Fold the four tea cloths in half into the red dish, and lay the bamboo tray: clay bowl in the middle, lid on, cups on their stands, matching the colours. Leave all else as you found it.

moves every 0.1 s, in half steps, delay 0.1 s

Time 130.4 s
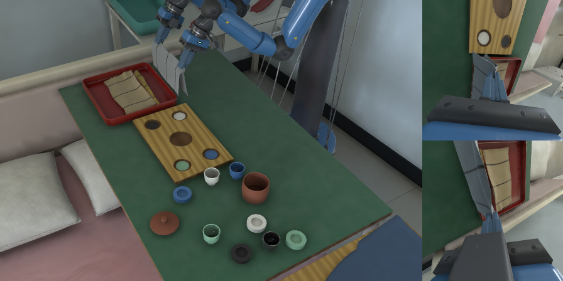C543 R453729646454585474425448459002e532720705 L478729603454585474426447458003e572721627

R434498494498498506500 L436496495
R436496490496498505500 L437496493498498506500
R436498488496498505500 L438498489498498506500
R438498484498500506500 L439500487496500505500
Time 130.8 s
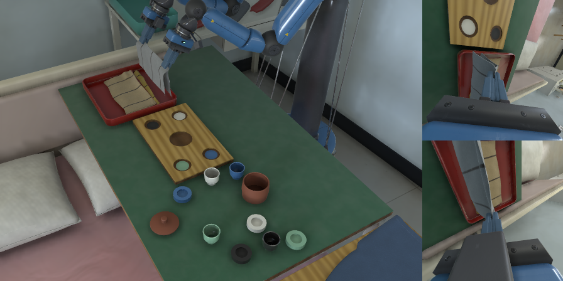C543 R438729645452583472428445458002e524716703 L463729601452583472428444458003e562716627

R438498483497500508500 L440498483495500507500
R439500481495500507500 L441500481497500508500
R441504481495500507500 L443502480497500508500
R443506480495500507500 L443506480495500507500
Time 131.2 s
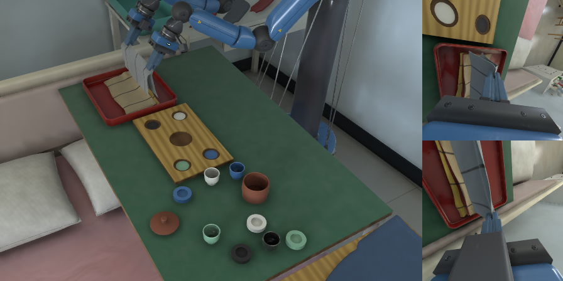C543 R424729641449580470430441459002e516710700 L449729598449581470431441459003e553710625

R445506481495500507500 L445508481495500507500
R447506481498500506500 L447508481498500506500
R452508481498500506500 L450508480498500506500
R454508480496500505500 L454508480496500505500
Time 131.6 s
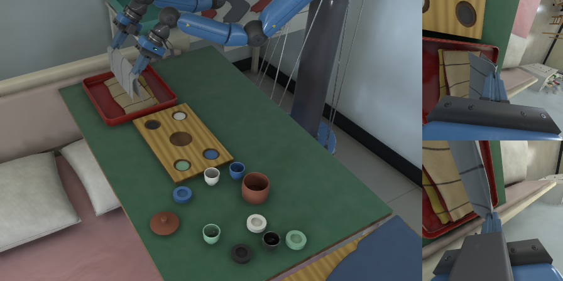C543 R411731637446578468433437461002e509704697 L437731594446578468433437461003e546704624

R458510481496500505500 L457510478496500505500
R462510482498500506500 L460510480498500506500
R464510481498500506500 L462508480498500506500
R468508482496500505500 L466508482496500505500
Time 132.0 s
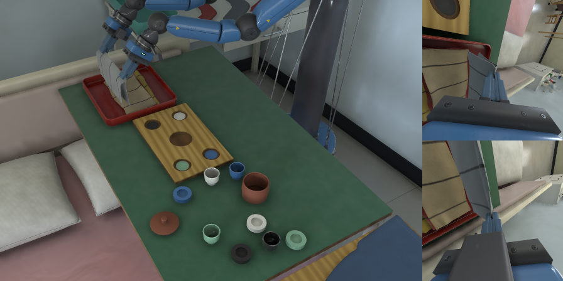C543 R401733633443575466435434462002e503697694 L427733589443575466435434462003e539697622

R472506484496500505500 L472508484
R476506485 L475506487499500504500
R481504489499500502500 L479504488499500504500
R489502494499500502500 L490502492
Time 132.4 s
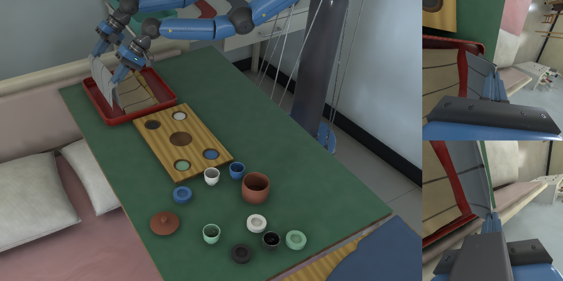C543 R395735629441572465437431463002e498689691 L420735586441572465437431463003e533689620

hold
hold
hold
hold
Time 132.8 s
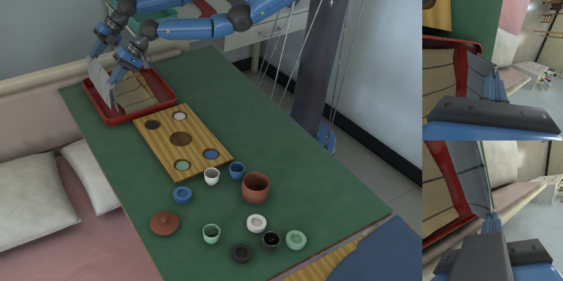C543 R393736628440572465438430464002e496687690 L418735585440572465438431464003e532687619

L500500500
hold
hold
hold
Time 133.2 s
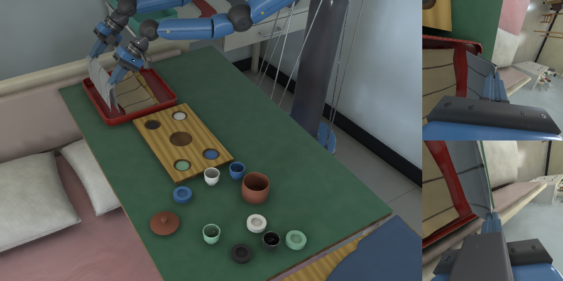C543 R393736628440572465438430464002e496687690 L418736585440572465438431464003e532687619

hold
hold
hold
hold
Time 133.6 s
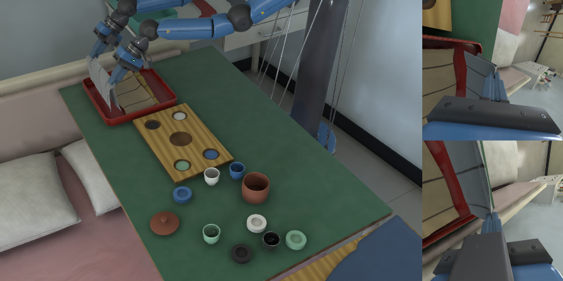C543 R393736628440572465438430464002e496687690 L418735585440572465438431464003e532687619

hold
hold
hold
hold
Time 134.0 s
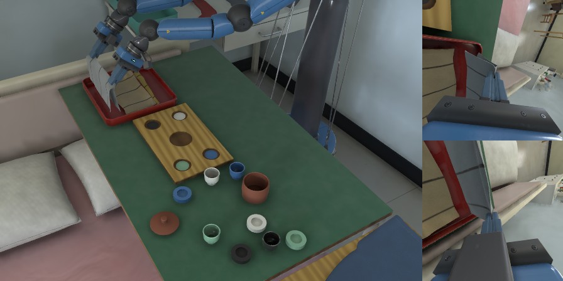C543 R393736628440572465438431464002e496687690 L418735585440572465438431464003e532687619

hold
R496510499 L498512499
R495522496 L495524496
R495526496 L495524496
R496524499 L496522499
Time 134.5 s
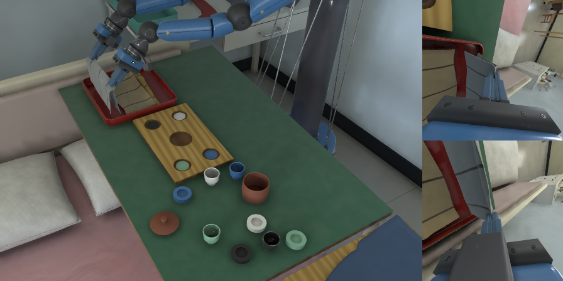C543 R392738628440572465438431464002e495685690 L418738585440572465438431464003e531685619

R500518500 L500520500
R506514502501500498500 L505514504
R516510508 L516510510501500498500
R526510516 L528510516
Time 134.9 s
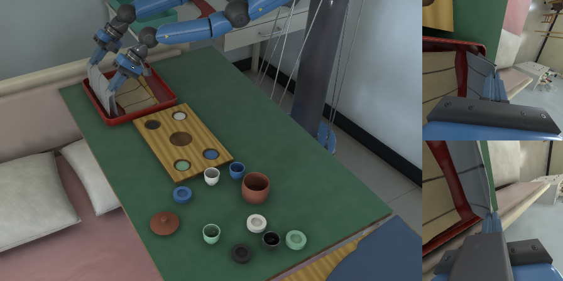C543 R392743628441572465438431464002e494682689 L418743585440572465438431464003e530684619

R535510521 L535508521
R537506521 L537508521
R535508521 L533508520
R531510519 L532510518
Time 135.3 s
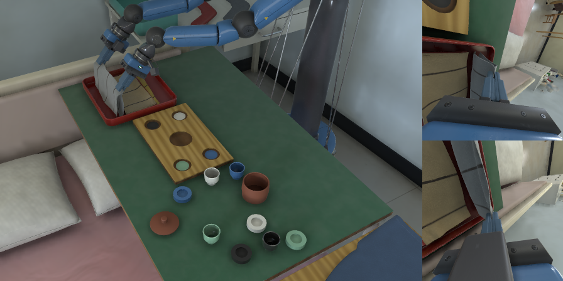C543 R399745632441573465437431463002e502696694 L425745589441573465437431463003e538696622

R528510516501500498500 L528510516
R526512516 L528512516501500498500
R526514516 L528514516
R528518516 L526516516
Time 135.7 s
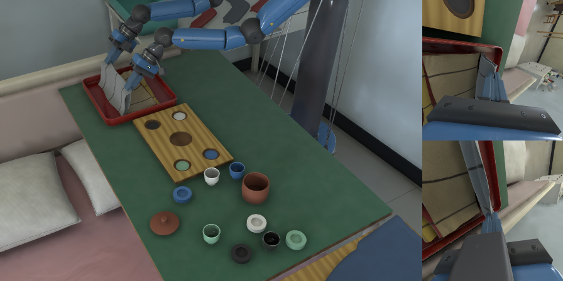C543 R406747635441573465437432463002e509704698 L431747592441573465437432463003e545703624

R526518516 L524518515
R524520515 L524520515
R523522512 L525524513
R521524512503500499500 L521524512
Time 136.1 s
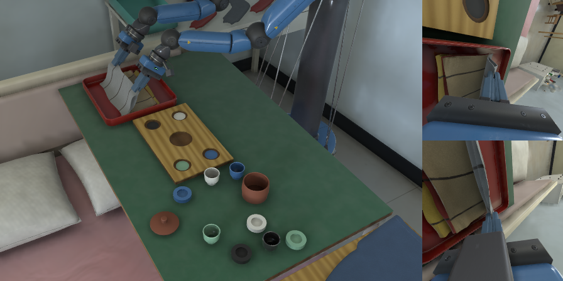C543 R412751639441573465437432463002e514709701 L437751596441573465437432463003e551708626

R519524511 L519526511
R519524511 L518524510503500499500
R516522510 L516520510
R514518509 L516518510
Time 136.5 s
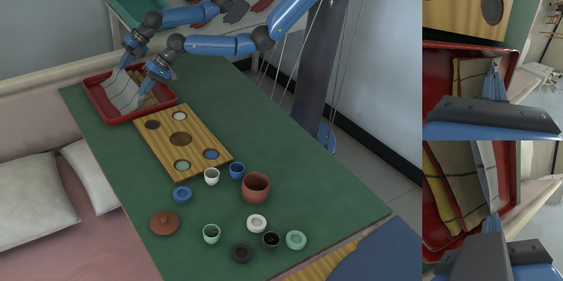C543 R416757642442574466436433462002e518713704 L441757598442574466437432463003e555712627

R512514508 L514516507
R513514507 L511512506
R511510506 L509510505
R509510505 L509510505
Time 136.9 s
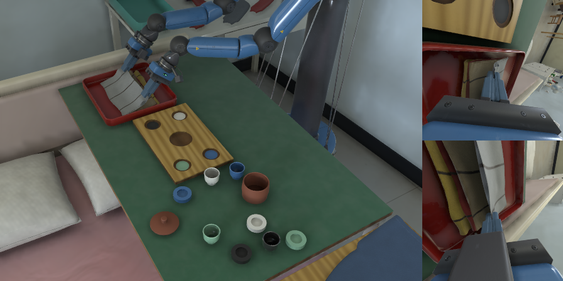C543 R419761643442574466436433462002e521715705 L444761600442574466436433462003e558714628

R507508505 L507506505
R505504504501500498500 L505504504
R504502501 L504502501
hold
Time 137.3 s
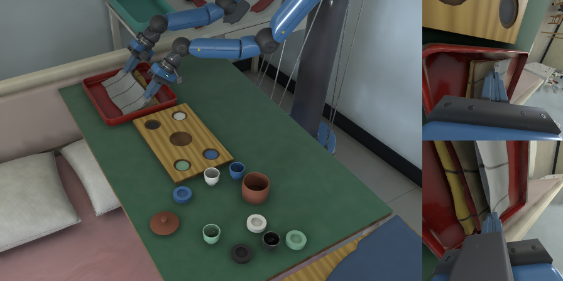C543 R421763644442574466436433462002e523716706 L446762601442574466436433462003e559715628

hold
R500498500
hold
hold
hold
R500498500
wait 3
R502494501500500500514 L501496503501500498514
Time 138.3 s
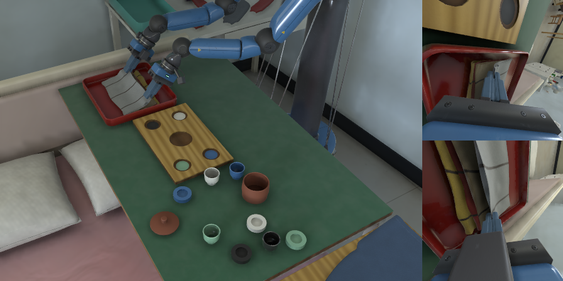C543 R421762644443574466436433462002e523716706 L446762601442574466436433462003e560715628

R504490501500500500526 L503492503501500498526
R504490501 L504490501
R503492503 L504490501
R505492504 L504492501
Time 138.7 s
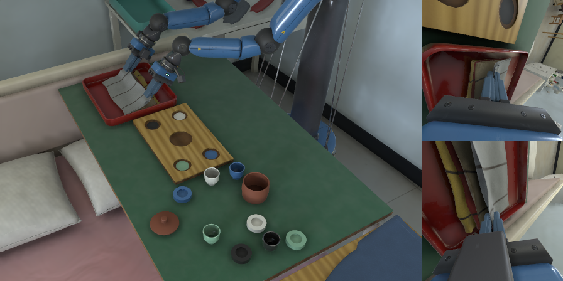C543 R421761644443575466436433462015e523716706 L446761601443575466436433462003e560715628

R506494502 L505494504
R508496503 L507494505
R509494505 L509492505
R511490506501500498500 L511490506501500498500
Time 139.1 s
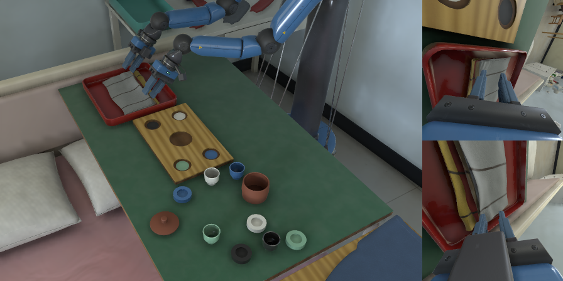C543 R422760645443574466436433462028e524717707 L447760602443575466436433462029e561716628

R512486508501500496503 L513486507501500496503
R516482510501500496500 L516484510501500496500
R518480510503500497504 L518480510501500496504
R519476511503500497500 L519476511503500497500
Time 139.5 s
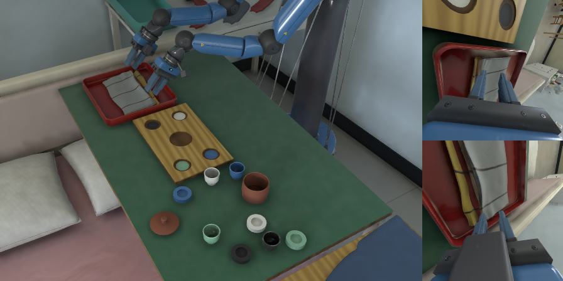C543 R425757647444576467434435462029e526718708 L450757604444576467434435462032e563717629

R519476511501500496500 L519474511503500497500
R513484507 L512484508
hold
hold
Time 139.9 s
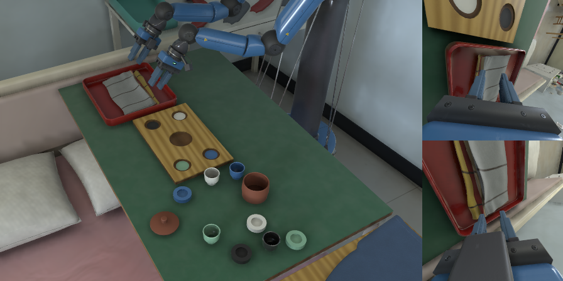C543 R429752649446577468433437461032e528719709 L454752606446578468433437461033e565718630

L500500500
hold
hold
hold
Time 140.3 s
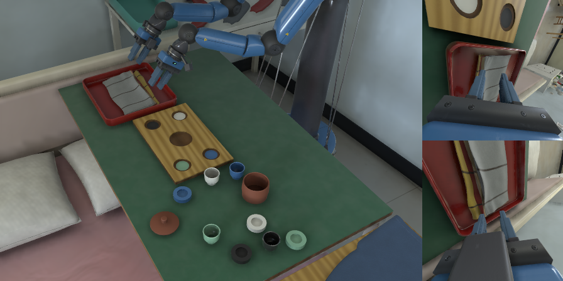C543 R429752649446578468433437461032e528719709 L454752606446578468433437461033e565718630

hold
hold
R503494503 L507492498499500497503
R507488505 L511486498498502495504
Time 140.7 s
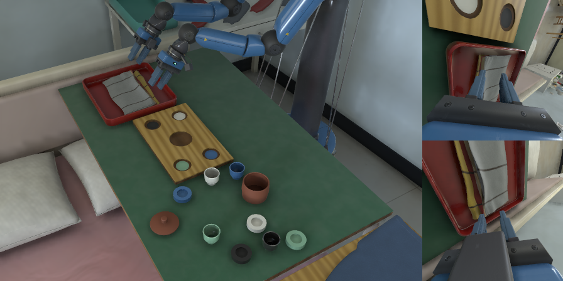C543 R429752649446578468433437461032e528719709 L454752606446578468433437461033e565718630

R511486506 L514482496498502495500
R513484507 L517482495498502493507
R513482507 L518480491497504490500
R513480507 L520478490497504490503
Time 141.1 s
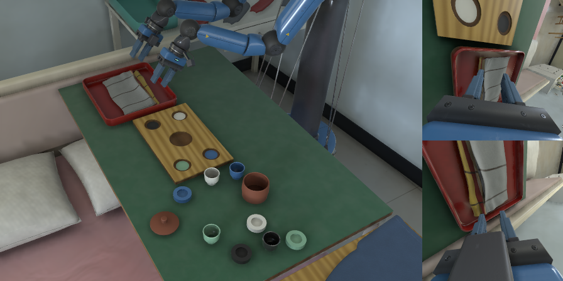C543 R431749650446577468433437461032e529720710 L457748605449580468429440463040e565718629

R514480507 L524476487497502490500
R516478510 L529476485496504488503
R518478510 L532476482496504488500
R519478511 L533478480496504488504
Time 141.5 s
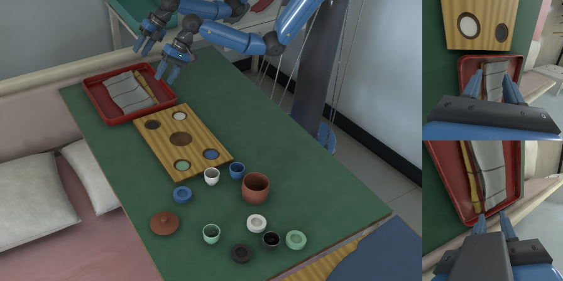C543 R434744652446577468433437461032e531721711 L463743602455583467423445467046e566718629

R521480512 L536480477496504488500
R523482514 L539480473496504486505
R523484514 L543482468495506485500
R523484514500502500500 L546482465495506485505
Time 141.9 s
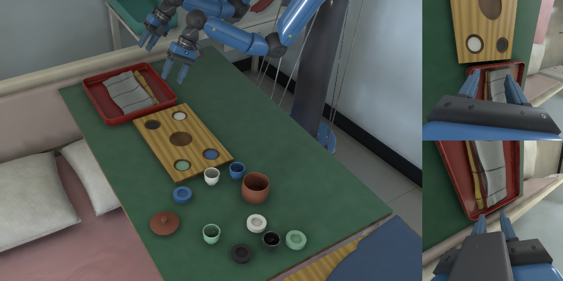C543 R439740655446577468433437461032e534722713 L471739596462586466417452471055e567719627

R525486519 L551482458495504483500
R524486521499502502500 L554482455495506483505
R524486523499504502500 L558482450493506483500
R523486525499504502500 L559482447493504483505
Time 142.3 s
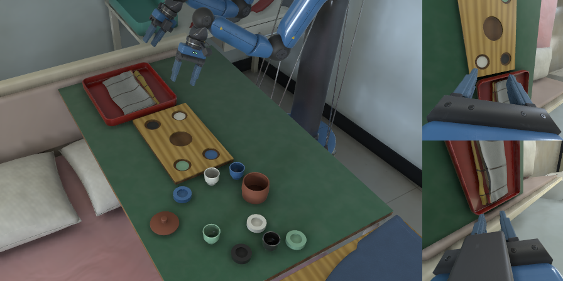C543 R444737659445577468433436462032e539724716 L483735587471589464411461478065e569720624

R524486529 L560482443495504485500
R523486531499502502500 L564484438495506485504
R520488533499504502500 L567486437495506483500
R520490533 L567486435495504483505
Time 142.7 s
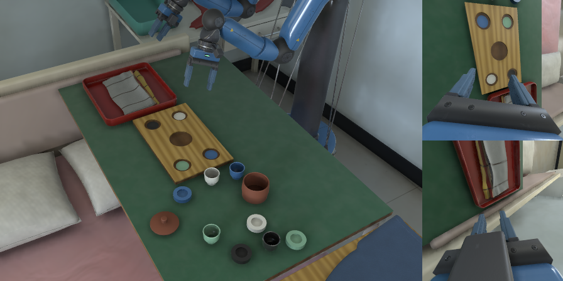C543 R450734666443576469433435464032e544726720 L497731574480590461406471483074e572721620

R522490533500502500500 L567486430495504485500
R522490535499504502500 L568488428495506485504
R519492536 L569490429495506485500
R519494536500502500500 L568490428494504487504
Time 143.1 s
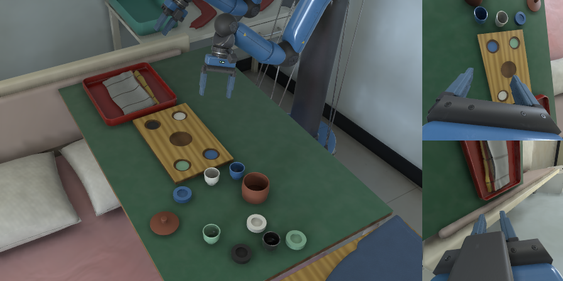C543 R454732674441575470433434466032e549727723 L512729558488590459402482488083e576721615

R517494536500502500500 L565492430494504487500
R518496534499502502500 L564494431496504488503
R517496531499502502500 L561494435496502488500
R515496531 L558494438496502488500
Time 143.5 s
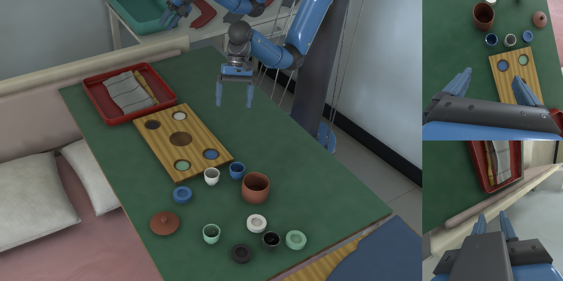C543 R458731681440575471433433467032e555728727 L527727543495590456401491492090e579721610

R513498528500502500500 L552496442495504490500
R512498525 L546498446496504492504
R511498523500502500500 L542498453496502492500
R510500520 L535498461498502493500
